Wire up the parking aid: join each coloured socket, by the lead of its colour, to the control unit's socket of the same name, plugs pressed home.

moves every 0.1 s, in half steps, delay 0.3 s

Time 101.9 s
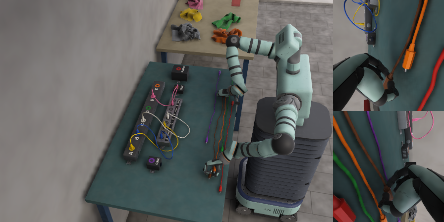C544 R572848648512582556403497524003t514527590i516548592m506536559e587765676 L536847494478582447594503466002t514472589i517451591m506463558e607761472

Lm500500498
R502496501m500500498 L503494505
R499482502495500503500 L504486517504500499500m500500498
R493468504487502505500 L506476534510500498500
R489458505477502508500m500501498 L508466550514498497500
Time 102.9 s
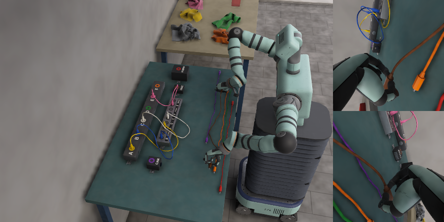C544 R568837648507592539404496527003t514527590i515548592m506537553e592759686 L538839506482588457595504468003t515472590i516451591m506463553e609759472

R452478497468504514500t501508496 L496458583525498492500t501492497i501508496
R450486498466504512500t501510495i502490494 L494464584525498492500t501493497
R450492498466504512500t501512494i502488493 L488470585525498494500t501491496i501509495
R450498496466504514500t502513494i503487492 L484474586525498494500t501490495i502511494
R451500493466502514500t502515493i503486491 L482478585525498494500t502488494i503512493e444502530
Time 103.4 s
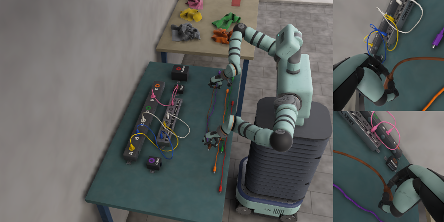C544 R556829646497600509406494533003t514527590i516548592m506537553e601761701 L538828529489597478595504471003t515472590i515451591m506462552e605758473

R449502494466502514500t502516491i503484489 L478480586525498494500t502486493i503513491
R450504496466504512500 L476478586525498494500t502485492i503515490
R450504498464504513500i503484489 L477478584525498494500
R450508498465504515500 L477480584525498494500
R451512500466504514500 L477480584525496494500
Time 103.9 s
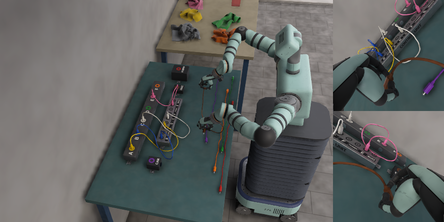C544 R542829644486597481407494537003t514527590i516548592m506537553e605770708 L533822551496600499596504473003t515472590i515451591m506462552e591759481

R451514504466504512500 L477480584525496494500
R452518506464504513500e504546501 L477480584526498496500
R453524509464504513500 L477480584526498496500
R453524511466504514500 L477480584525498494500
R454524513466504514500 L478482586527498493500
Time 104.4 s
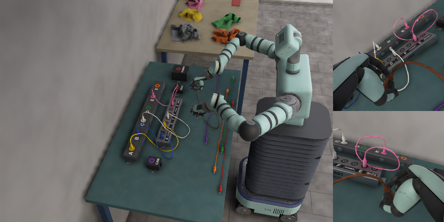C544 R526832643473582450410497543002t513528589i516548592m506537553e607782711 L526817577503597525597503477002t515472589i516452591m506462552e577761492

R456522513466504512500 L475482584527498493500
R462518511472504511500 L473484583525498494500
R465514509478504510500 L468484580526496496500e469520557
R457510509485502506500 L463488577526496496500
R447506511492502502500 L456492574525498494500
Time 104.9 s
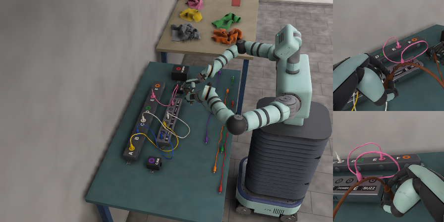C544 R512837647463559429411500546002t513528589i516548592m506537553e608796710 L519812602509588547598501480002t515472589i516452591m506462552e566766505

R447504511t504515493i503485491 L447496571525498494500
R453500509t504516492i503484489 L442500568526496496500
R465496509 L441508564526496496500
R477494508t504517491i504483489 L445518561526496496500
R490494502t503515492i503485490 L454540548526496496500
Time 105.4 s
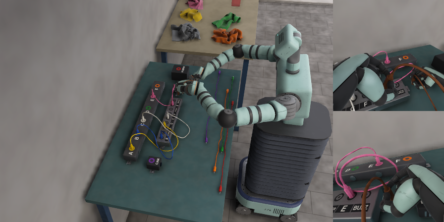C544 R498840650460551424412502548002t513528590i515548592m506537553e603799702 L506810624513573567598499482002t514472589i516452591m506462552e558772522

R500496500t503511496i502488494m500501499 L467562533524496496500
Rt503508497i502491495 L481570517521496495500
L495566503517496496500
L501558496512498499500t502485492i502516490
L503548495t502488495i502513493
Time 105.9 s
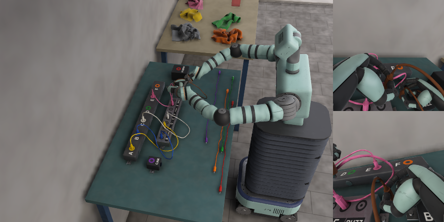C544 R493840651460551424412502548003t513528590i517548592m506538552e598795697 L494820639515555582599497484002t514472589i516452591m506462552e556787539

L503536497t501491497i501510495
L503524497t502489495i502512493
L505514497500498500500t502487494i503514492
L505502497t502485492i503515490
Lt503483491i503517489
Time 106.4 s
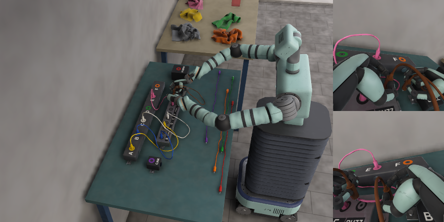C544 R493840651459551424412502548003t513528590i517548592m506538552e598795697 L493834639515549586599497484003t514472590i515451592m506462552e559801543

hold
hold
hold
R505496495
hold
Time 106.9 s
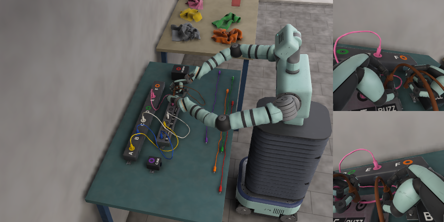C544 R493840651459551424412502548003t513528590i517548592m506538552e598795697 L493836639515549586599497485002t514472590i515452592m506462552e559802543

hold
R503496497
hold
R505498495
R509502485 Lt502488494i503513492
R513504478 Lt502492497i502509495
R510504475
R503502477 Lt501492497
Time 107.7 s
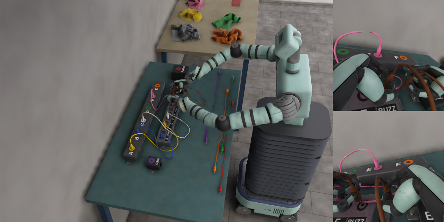C544 R493839650459551424412502548003t514528590i517548592m506538552e598795697 L493836639515549586599497485002t514472590i515452592m506462552e559802543

R489502488
R479500499
R480496501
R484494504
R492494502
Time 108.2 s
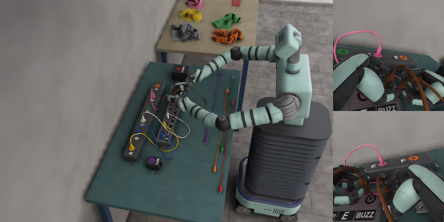C544 R494841646460551424412502548003t514528590i517548592m506538552e597799695 L493836639515549586599497485003t514472590i517452592m506462552e559802543

hold
hold
hold
hold
L506498499497500495500
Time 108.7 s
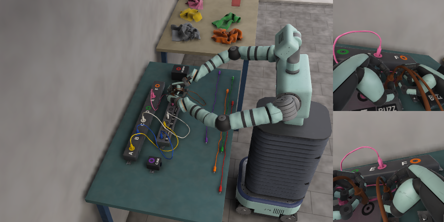C544 R489841646460551424412502548003t514528590i517548592m506538552e594795691 L493836639515549586599497485003t514472590i517452592m506462552e559802543

L506498499494500491500
L506500499496502493500
L505506497497502495500
L505508497497500497500
L504508499
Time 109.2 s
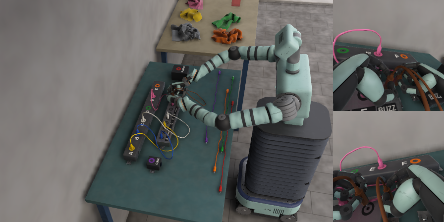C544 R489841646460551424412502548003t514528590i517548592m506538552e594795691 L493836639516551584599493485003t514472590i517452592m506462552e559801544

L503506497t502490496i500510494
L503506495t502488495i500512493
R503498497 L503506495t503487494i502513492
L505506495t503485493i502515491
Lt503484491i502516489
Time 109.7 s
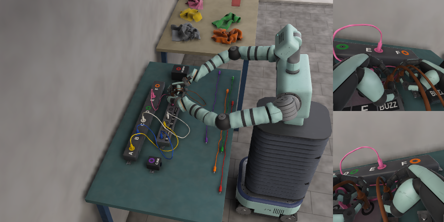C544 R489841646459551424412502548003t514528590i517548592m506538552e594795691 L493838639518552583598490485003t514472590i516452592m506462552e559802545

Lt503483491i503517488
hold
hold
hold
L503504495
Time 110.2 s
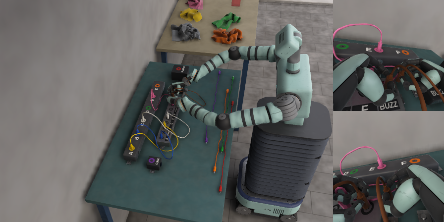C544 R489841647459551424412502548003t514528590i517548592m506538552e594795691 L493839639518552583598490485002t514472590i515452592m506463552e559802546

Lm500501506
Lm500500507
Lm500500508
Lm500500506
Lm500502504
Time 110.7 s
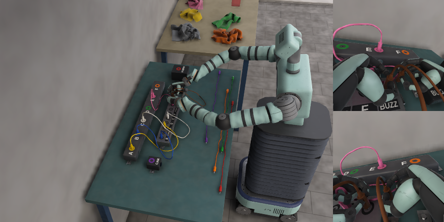C544 R490841646459551424412502548003t514528590i517548592m506538552e594795691 L493839639518552583598490485002t514472590i516452592m506463553e559802546

Lm500503502
Li503515490m500504502
hold
hold
hold
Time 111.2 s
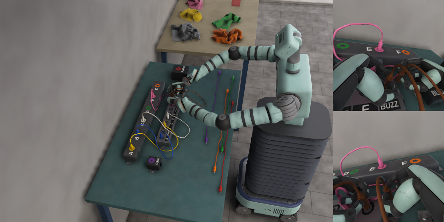C544 R489841646459551424412502548003t514528590i517548592m506538552e594795691 L493839638518552584598490485001t514472590i516452592m506465563e559803546

L505504495m500502504
L504506493
L505512495
L505516495
L505518495
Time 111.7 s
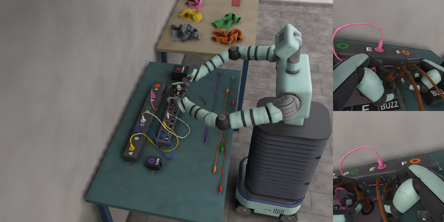C544 R489841646459551424412502548003t514528590i517548592m506538552e594795691 L493839638518552584598490485000t514472590i515452592m506469566e559803546

L505520495i503514492
L505518497
hold
hold
R507478502 L503508495t500499500i501503497m499494497
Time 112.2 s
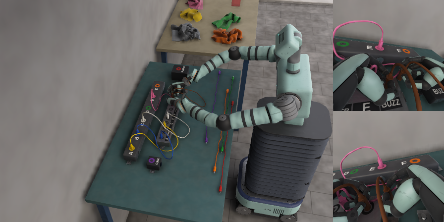C544 R490841646459551424412502548003t514528590i517548592m506538552e594795691 L493841638518551584598491485000t515471589i515451593m506470568e560804546

R515460509500500498500 L503504495t499508502i499491498m499493496
R521452528497500497500 L505498497t498508502i498490498m499494497
R526452549497498495500 L506490499t498507501i498490499m499494496
R529464569495498495500t502510496i500489494m500499501 Lt500502500i500498501
R528484580495500495500t502512495i500488493 L505490497t500499499i500502501
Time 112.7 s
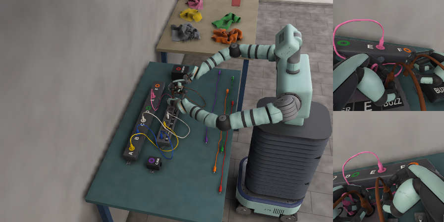C544 R491836648460551424412503548003t514528590i517548592m506538552e595792694 L493841638518552583598490485007t515475591i515447591m505465564e560804546

R521504571497500495500t502511495i500489493 Lm500498498
R515518554499500494500t503512495i499488493e497480495 L501494496m500500499
R511526528t504513494i499487492
R508528508500500498500t504512494
R504516499t503508497i500491495m500501499 Lm501501500
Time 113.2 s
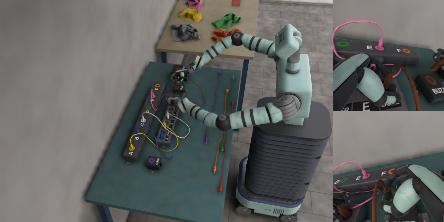C544 R497831667462549422412508547002t513528590i519548593m506537553e599776702 L493840638518552583598490485014t514478590i514443592m505460561e559803545

hold
hold
R503498497t502509496i501491494 Lm500500499
Lm500501499
R505498497499500502500
